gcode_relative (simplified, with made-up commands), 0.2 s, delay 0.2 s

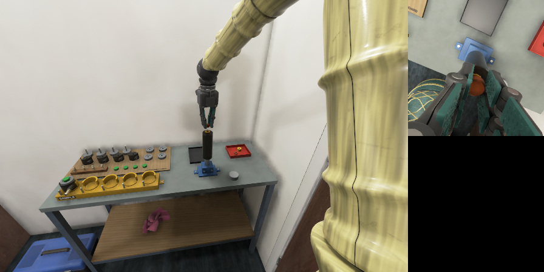R 738 -332 292, 0 0 -100, -15 -99 0, 18. Head -25 31. Camera 132 -38 618, 78 -36 -51, -42 -91 0

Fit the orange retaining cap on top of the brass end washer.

G91 G1 X-0.4 Y0.8 Z-5.6 A0.0 B0.0 C0.0 S9.8
